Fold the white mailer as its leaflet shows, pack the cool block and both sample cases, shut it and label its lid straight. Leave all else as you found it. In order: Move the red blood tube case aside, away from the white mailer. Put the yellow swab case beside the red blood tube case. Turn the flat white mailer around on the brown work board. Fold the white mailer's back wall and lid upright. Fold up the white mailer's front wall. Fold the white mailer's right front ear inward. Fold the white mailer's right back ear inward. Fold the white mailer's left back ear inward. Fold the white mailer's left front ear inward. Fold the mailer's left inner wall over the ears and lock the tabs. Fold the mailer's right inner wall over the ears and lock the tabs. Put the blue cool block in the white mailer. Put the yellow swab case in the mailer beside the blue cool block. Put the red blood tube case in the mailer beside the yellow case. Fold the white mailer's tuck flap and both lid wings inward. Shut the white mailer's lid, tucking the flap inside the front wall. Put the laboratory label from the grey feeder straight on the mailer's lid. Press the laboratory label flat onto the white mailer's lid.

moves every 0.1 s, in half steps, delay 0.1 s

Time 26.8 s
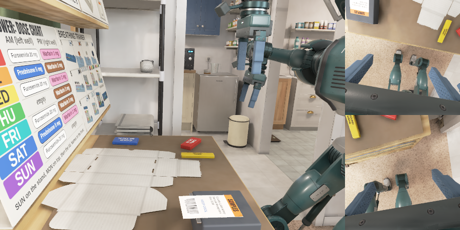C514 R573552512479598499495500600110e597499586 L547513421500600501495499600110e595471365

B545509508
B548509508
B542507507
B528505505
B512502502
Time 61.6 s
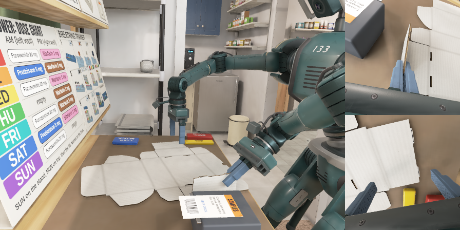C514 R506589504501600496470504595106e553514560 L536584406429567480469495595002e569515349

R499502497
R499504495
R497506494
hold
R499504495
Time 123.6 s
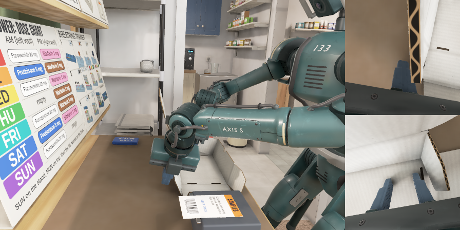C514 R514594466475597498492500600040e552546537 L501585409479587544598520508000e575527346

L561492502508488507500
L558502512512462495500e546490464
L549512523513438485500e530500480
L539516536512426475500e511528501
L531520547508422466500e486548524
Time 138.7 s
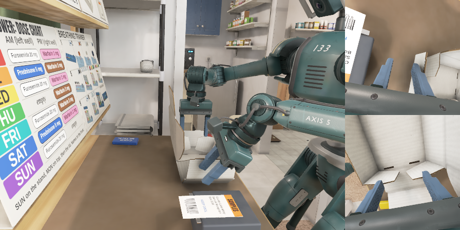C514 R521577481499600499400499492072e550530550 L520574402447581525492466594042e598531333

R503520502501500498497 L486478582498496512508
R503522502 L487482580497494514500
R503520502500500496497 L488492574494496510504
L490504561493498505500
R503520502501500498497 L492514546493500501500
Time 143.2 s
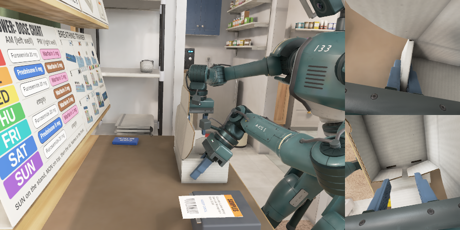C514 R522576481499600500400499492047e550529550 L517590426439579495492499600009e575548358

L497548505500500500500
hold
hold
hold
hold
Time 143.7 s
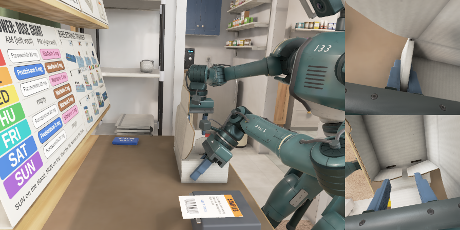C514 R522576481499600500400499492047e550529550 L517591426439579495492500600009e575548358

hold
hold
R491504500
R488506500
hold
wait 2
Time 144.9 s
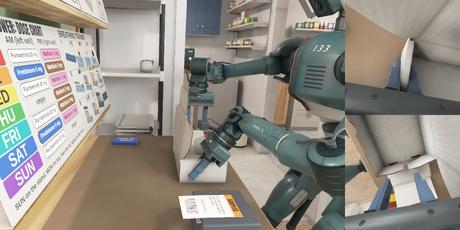C514 R523569487497600495401497513044e553527557 L514591427439579496492500600009e574548359

R493492553481568510500 L461504496
R479494550481568510500 L461504496
R467500546482568508500 L463504497
R457504540482568508500 L476504498
R449508533482568508500 L492506498
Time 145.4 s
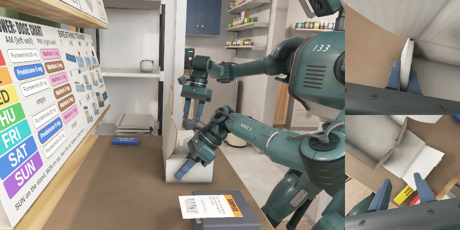C514 R516567500480597484430497571044e565528571 L505591427439579495492500600009e572547362

R445510531482570508500 L498514499
R448516530481570510500e517502514 L498520499
R458530525482568511500e518512513 L498522499
R471542515483562509500e514524503
R485530505488540505500
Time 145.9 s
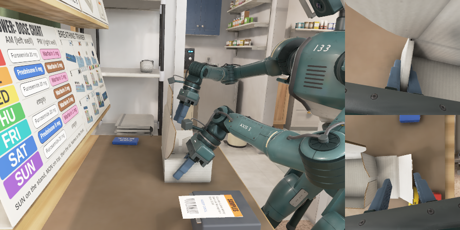C514 R505573507462591486486509599044e570531574 L505591427439579495492500600009e572547362

R495510501
hold
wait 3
R498502499
R501502498
hold
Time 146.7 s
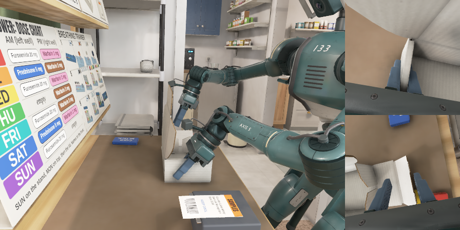C514 R505574507460591487492511599044e570532574 L505591427439579495492500600009e572547362

hold
hold
R497538505
R497570505498502499496
R500562488491502500500
R501534470485500498488
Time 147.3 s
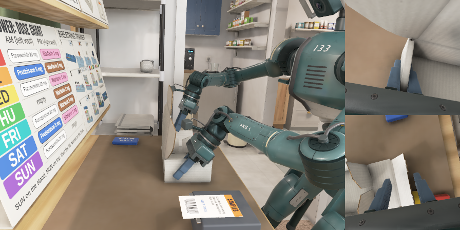C514 R505583508460591486493512599040e572536574 L505591427439579495492500600009e572547362

R503516467496500500500
R502510471511500501482
R499506477518500501500
R498504483518500501480
R498504492516500500500
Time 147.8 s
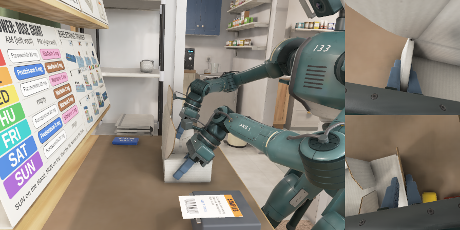C514 R505587501460591489493508599009e567539568 L505591427439579495492500600009e571547362

R498502496513500501500
R499502495507498499500
R499500495
R499488495
R499472490
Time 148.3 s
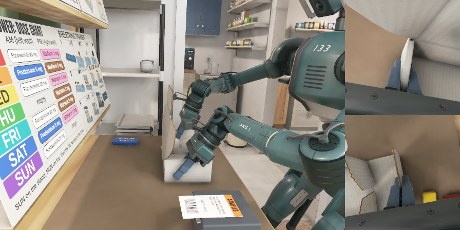C514 R505586500459591498493499600002e565539566 L505591427439579495492500600009e572547362

R500460484
R501454478
R501452466e477482484
R502456460
R502462453
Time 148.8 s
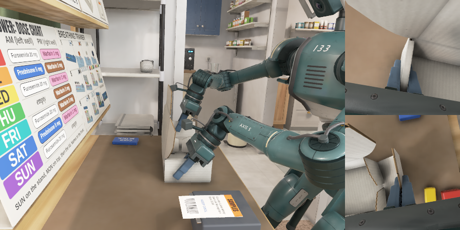C514 R506575495459591498493499600002e559535562 L505591427439579495492500600009e571547362

R503472451498498499500
R504480449
R503488454
R501494470
R499500493
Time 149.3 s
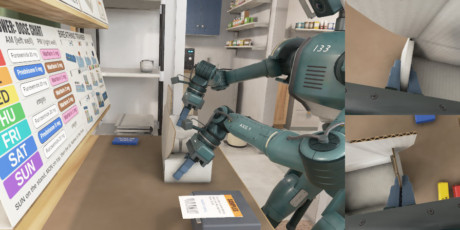C514 R507568484459591498493499600002e553534553 L505591427439579495492500600009e572547362

R498512529
R495522553498498499520
R496518539
R497508514500500500500
hold
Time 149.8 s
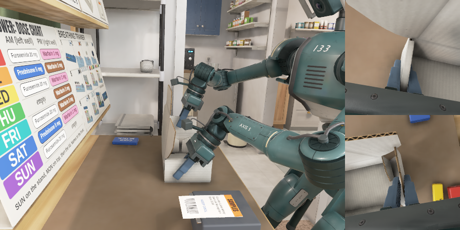C514 R506571491459591496492500600018e557535560 L505591427439579495492500600009e572547362

R498500503
R493484524492500498500
R489468547483500497500
R488458558478500499500
R485458558474500497503e551472564
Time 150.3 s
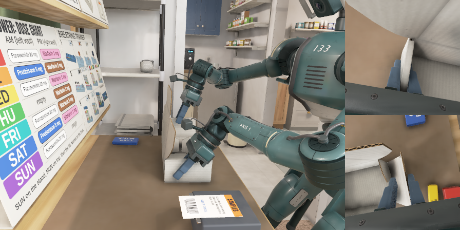C514 R505566498460591489492508599022e564532569 L505591427439579495492500600009e571547362

R484486560472500496503
R482522561471502498505
R480562535475504504500
R483580506480504511500
R490558494488504509500
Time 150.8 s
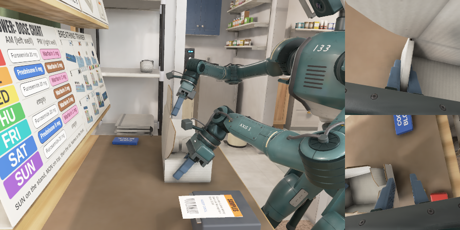C514 R501570511458585468493532595030e578532580 L505591427439579495492500600009e572547362

R495522497
hold
hold
R497502469501502507508
R496500438499504513516
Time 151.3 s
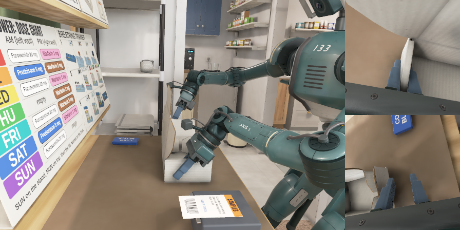C514 R500575510454582466493535594031e578534579 L505591427439579495492500600009e572547362

R498490423499506513500
R498480418499506513510
R497480420501504514500
R498488423504504514504e457522450
R501500434507502508500
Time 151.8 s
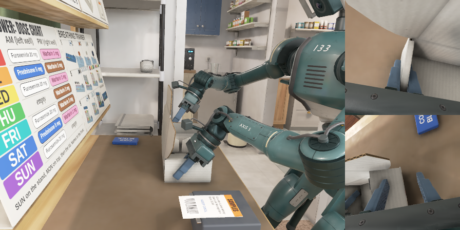C514 R500571489442575469493534594058e568541568 L505591427439579495492500600009e572547362

R501510445508500502500
R501520462507500499500
R500526475504500500497
R500530488504500500500
R499530495505500499497
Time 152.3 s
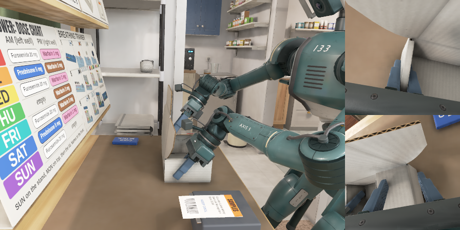C514 R501574477440575473493528596055e563546559 L505591427439579495492500600009e571547362

R498528499507500499500
R498526503509498500497
R497526505509498500500
R496524507510500499497
R497518505512500500500
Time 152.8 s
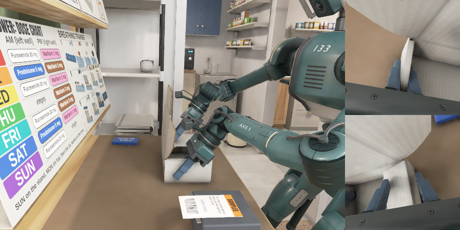C514 R501581478439577479492521597048e563548557 L505591427439579495492500600009e571547362

R497516505513500501497
R498520503518500501500
R497522505522500501497
R497524505520500502500
R496524502515500502497
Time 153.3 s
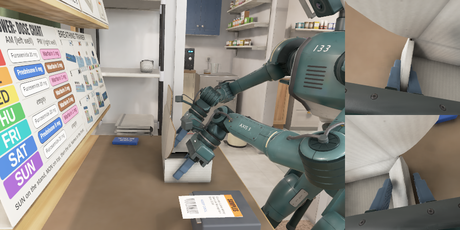C514 R501585479439578491492505600042e561549553 L505591427439579495492500600009e571547362

R496524502
R498526503504502498497
R499524506
R499520506501500498497
hold
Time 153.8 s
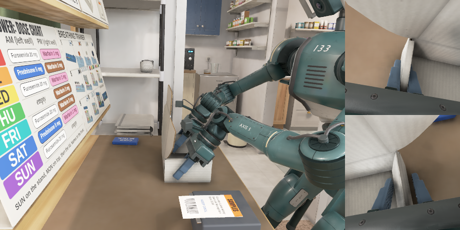C514 R501589479438578494492501600034e561550552 L505591427439579495492500600009e571547362

R499518506503500499497
hold
R496516507502500501497
hold
R496516507502500501471
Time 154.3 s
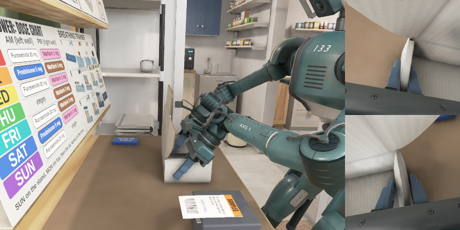C514 R501589479439579495492500600029e560550551 L505591427439579495492500600009e571547362

R497514505
hold
hold
R499512495498498503497
R499518495
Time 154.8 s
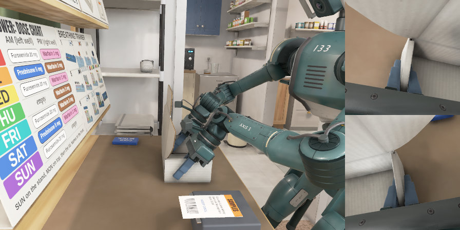C514 R501590480439579496493499600008e561550552 L505591427439579495492500600009e571547362

R499524495497500501500e503504499
R499536495e505506499
R499548495
R499552495
R499552495498498499500
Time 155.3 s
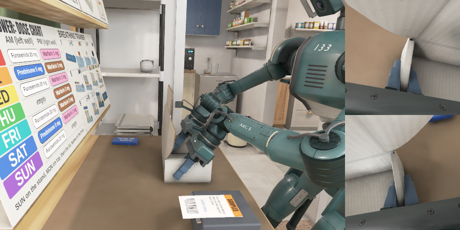C514 R501590480438578496493499600009e561549552 L505591427439579495492500600009e571547362

hold
R499552495
hold
hold
hold
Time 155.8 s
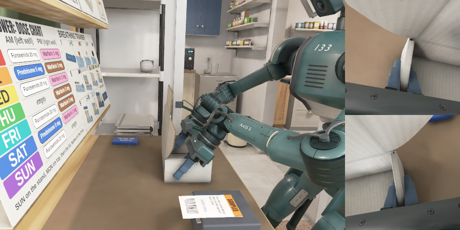C514 R501590480438578496493499600009e561549552 L505591427439579495492500600009e571547362

R500530488498498499505
R500512484498498499495
R498504487497498501487
R496502495
R497502494
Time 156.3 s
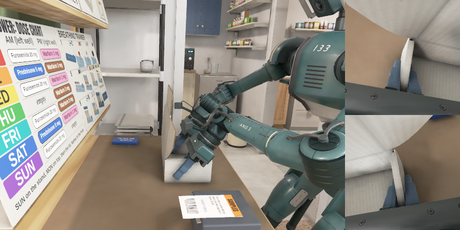C514 R501591480440580497493499600009e560549551 L505591427439579495492500600009e572547362

R497504494498498503497
R498510492
R498518492
R497530494
R497542494
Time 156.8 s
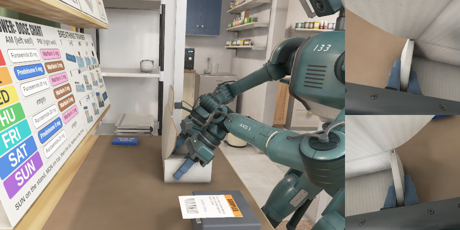C514 R501591480440580497493499600009e561549551 L505591427439579495492500600009e571547362

R499544495
R499544495496498502504
hold
hold
hold
hold
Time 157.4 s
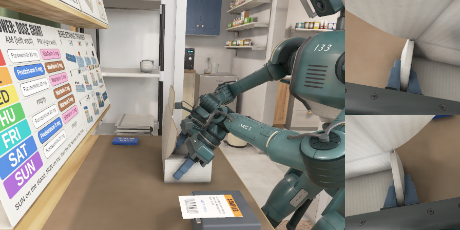C514 R501591480439579496493499600009e561550551 L505591427439579495492500600009e571547362

R500524496498500503505 L500512504500502500506
R503506495498500503519 L501504507500502500519
R503502495e500498504 L501502507
R500500496498500503500
L500502504
R504498498 L502496504
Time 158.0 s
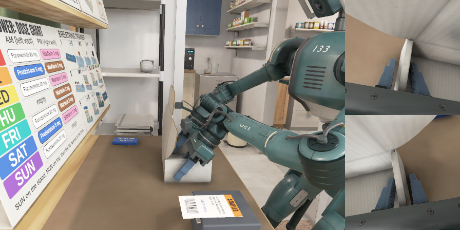C514 R501590480440580496493500600028e560549552 L505590427440580496493500600028e571547362

R519468499498500499500 L519468504501500498500e494482494
R536436502499500493500 L535436504501500494500
R539416504501500487500 L540418502501498487500
R530418512503500483540 L533416498500502479503
R496448548502502485540 L515428490498526483500
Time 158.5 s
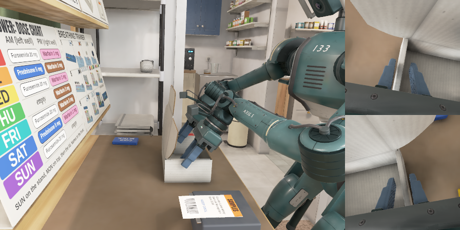C514 R508576480445584496493500600028e558543553 L512576428446584496493500600028e568540360

R464480583500502488540 L500444479494548490500
R448494599500502491540e528468560 L497450473492558493500
R443496601500504491534e526468552 L499450474491560495500
R436494592499504493500e517474535 L501450473491558495500
R426496582499504493500e504480516 L500452472491560495500
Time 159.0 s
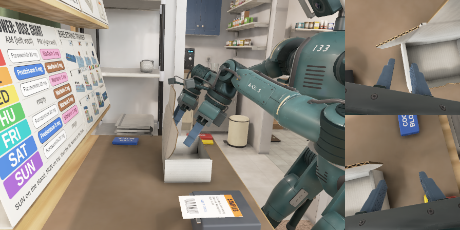C514 R497571504454589498495500600073e563535566 L513561422455588514539505592031e573528349

R412502546501504494500e477488480 L493454471490560497500
R397508511501504494500 L487454470489560499500
R392514480501502494500 L483454470488560500500
R394520467501502494500 L479458472490558501500
R403536468500504496500 L474480490490560501500
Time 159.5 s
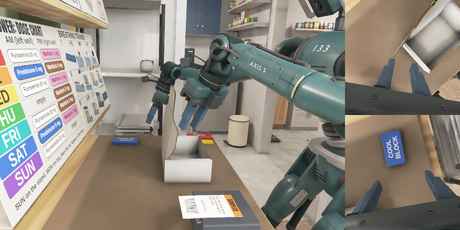C514 R471573510461592499498500600084e551533551 L510547414468591527582512556031e574520345

R416550473 L470502504489556503500
R452538484 L480510507494534503500
R485514494502500501500 L492504502499512502500
hold
hold
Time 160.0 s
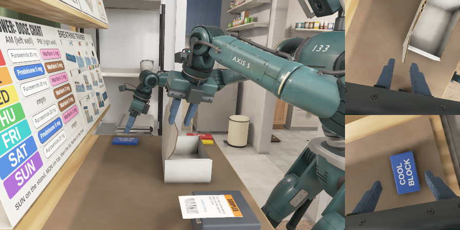C514 R457581506463593500500500600084e546532537 L505546414477592532595515526031e571520349

hold
hold
R503500499
hold
hold
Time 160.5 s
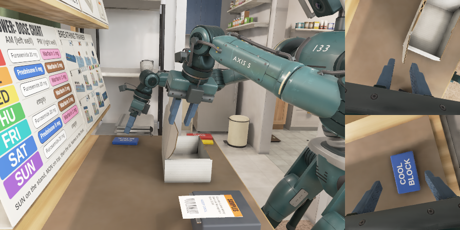C514 R458581506463593500500500600084e546532537 L505547414477592532595515527031e571520348

hold
R496520502
R491540504500502500500
R489550503
R489546503
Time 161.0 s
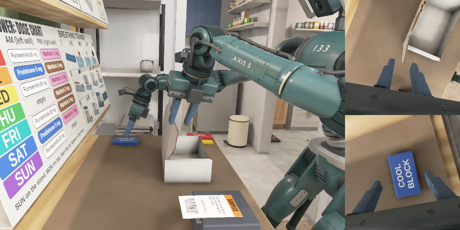C514 R456588507463593500501500600084e546535535 L505547414477592532595515527031e571520348

R490536501
R493526501
R496514500
hold
hold
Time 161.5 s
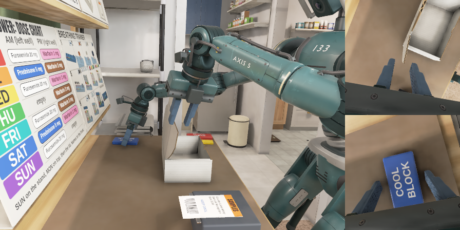C514 R455594507463593500501500600084e545536531 L505547414477592532595515527031e571520348

R500500500500500500462
hold
hold
hold
hold
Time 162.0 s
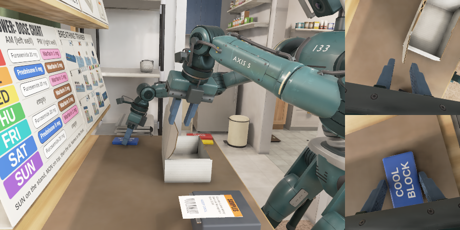C514 R455594507463593500501500600058e545536531 L505547414477592532595515527031e571520348

hold
hold
hold
R527470509
R560444520500498500500e529498599
R584450539
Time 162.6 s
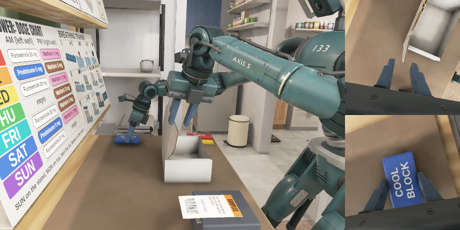C514 R460587509462592500500500600057e548536541 L505547414477592532595515527031e571520348

R597474544498498499500
R602484535499498497500
R608482520499498497500
R608480492
R604478472501498498500
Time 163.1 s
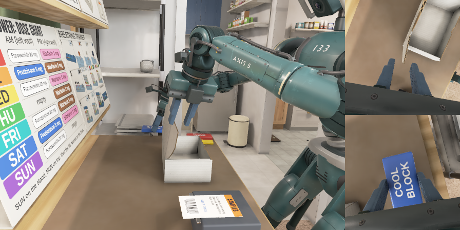C514 R488581515462592499498500600057e563538565 L505547414477592532595515527031e571520348

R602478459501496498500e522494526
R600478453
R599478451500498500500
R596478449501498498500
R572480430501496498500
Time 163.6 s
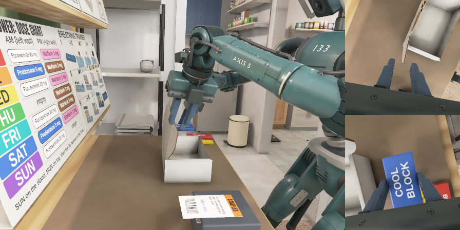C514 R515575501462592498495500600057e567538568 L505547414477592532595515527031e571520348

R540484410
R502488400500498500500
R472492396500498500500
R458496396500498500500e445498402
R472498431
